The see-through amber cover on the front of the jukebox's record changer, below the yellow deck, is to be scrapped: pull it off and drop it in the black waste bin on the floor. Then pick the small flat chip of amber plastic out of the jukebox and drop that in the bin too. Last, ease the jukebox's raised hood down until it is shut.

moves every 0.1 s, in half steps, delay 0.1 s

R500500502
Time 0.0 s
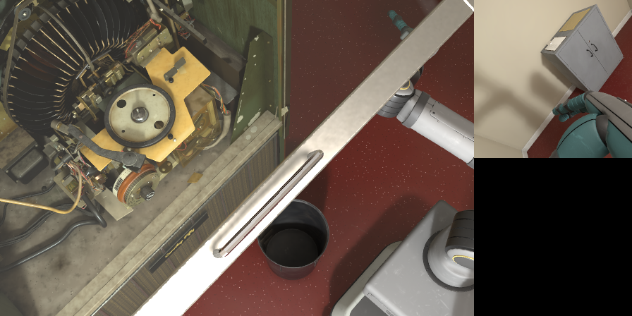C566 R568752432486515598591542506081t513490603i518589604m503590605e612757342

R492500506502498496500
R466500517506488484500
R417506534511468460500
R349518549518444428500
R279548549526418395500
R217594528529398365500
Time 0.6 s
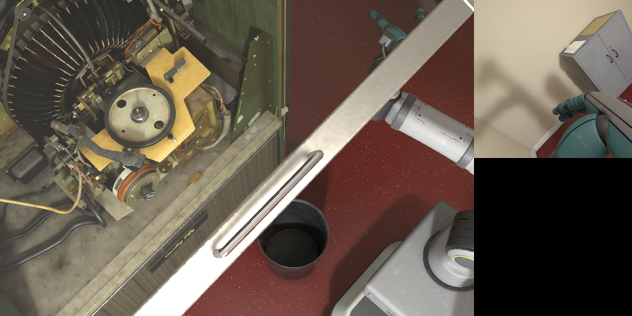C566 R557752437475514596595524522081t513490603i518589604m503590605e608757344

R180658489528380343500
R181728441526372329500
R222784396524370329500
R291806369520378341500e402530518
R369784367515394366500
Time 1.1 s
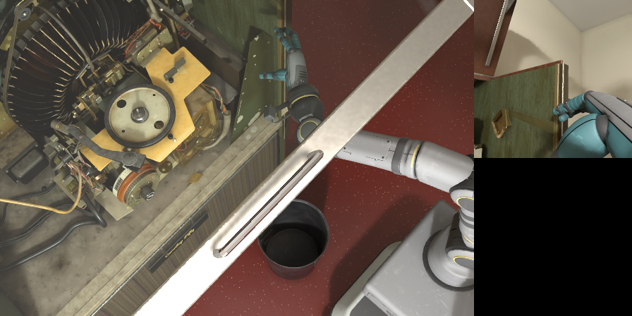C566 R495787432440551562524437574081t513490603i518589604m503590605e586759352

R433724389510418398500
R474642429505448436500
R493570464
hold
hold
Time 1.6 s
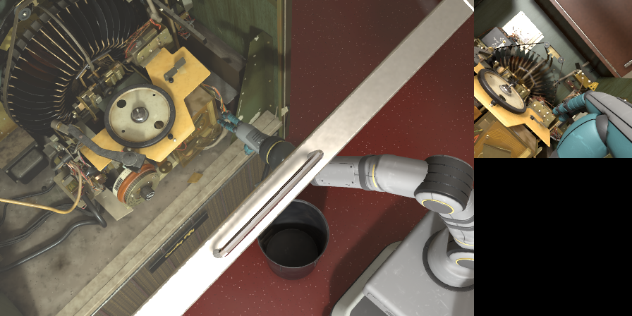C566 R478829412460583539443444560081t513490603i518589604m503590605e574763353

hold
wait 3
R502498504
R502498504500498500500
hold
hold
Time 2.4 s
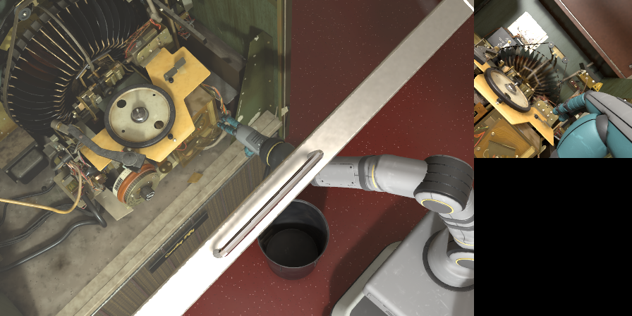C566 R478831411461584538440445558081t513490603i518589604m503590605e574763353

hold
hold
R500506502e498508498
R500522502e498522498
R500542502e496540498
R500556502e496552500
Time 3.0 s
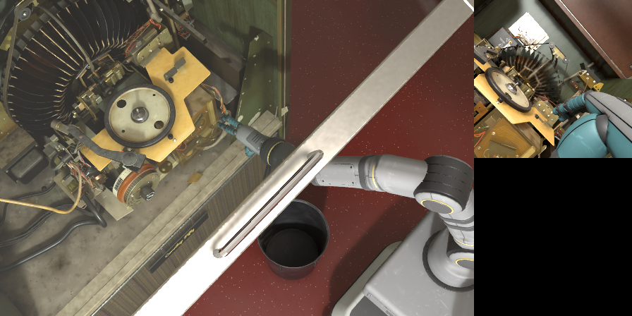C566 R478832411461584538440445558081t513490603i518589604m503590605e574764353

R500564502e496558502
R500562502e498558502
R502552500e502556500
R502534500e506544498
hold
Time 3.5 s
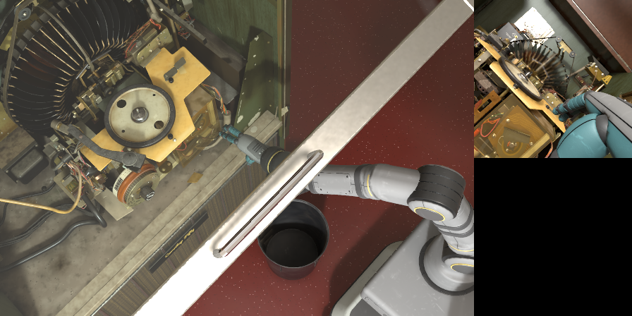C566 R478845411461584538440445558081t513490603i518589604m503590605e574776354

R500504502
hold
hold
hold
hold
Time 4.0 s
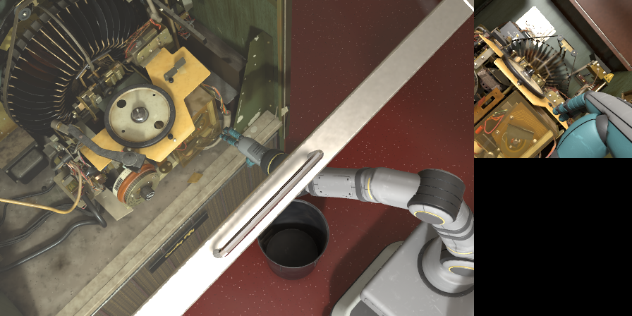C566 R478847411461584538440445558081t513490603i518589604m503590605e574779353

R486504518502500502500
R471508535504500504500
R449512559506500506500
R436516571506500508500
R428518582508500510500
R428520582508500510500
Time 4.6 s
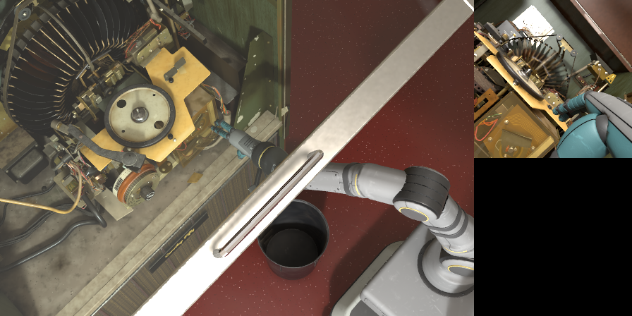C566 R471848419459582540441442556081t513490603i518589604m503590605e567784357

R432524578508500510500
R440530569506500508500
R455536551
R473536535
R486534516502500502500
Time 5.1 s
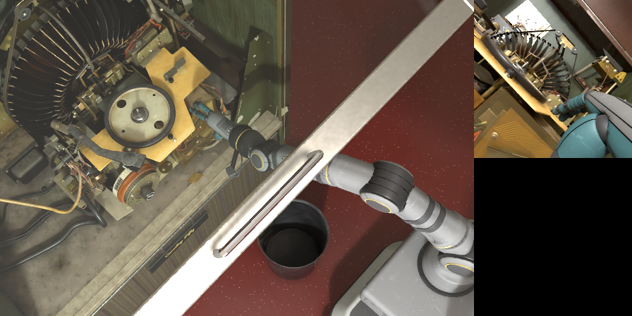C566 R457854434454577544444437554081t513490603i518589604m503590605e555798366

R494532506
R498534500
R500536500
R502534498i502495502
R502530498i502491504
